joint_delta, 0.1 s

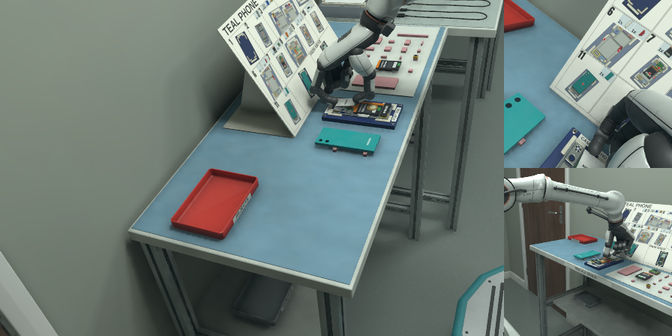R joints 14 6 94 5 64 -48, 631 -40 16, -11 11 -99, 98 19 -9, 19, tips 24 38 155, 24 94 156, 9 62 93, -14 59 83, -31 58 76. Torso joints 281. Base. Camera 301 975 710, 41 -66 -63, -90 -41 -15

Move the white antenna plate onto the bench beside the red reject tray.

R500500500500500500485t500503499i500498499m500500503r500499503l501499502 B500500500
